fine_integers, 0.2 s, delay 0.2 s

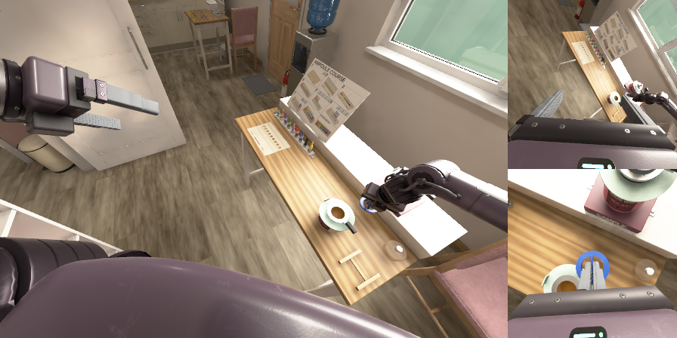R 535 -320 161, 32 -11 -94, -35 -94 -1, 3. L 320 300 576, 66 -31 -69, 3 -90 44, 110. Base. Camera 126 20 770, 58 16 -80, 27 -96 0
53514,-31981,16075,29927,-5421,5241,281,32041,30027,57571,25491,2614,9465,11000,0,0,0

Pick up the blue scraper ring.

52618,-29618,16119,30865,-941,5463,26,32048,30032,57575,25489,2613,9481,11000,-1,-6,3
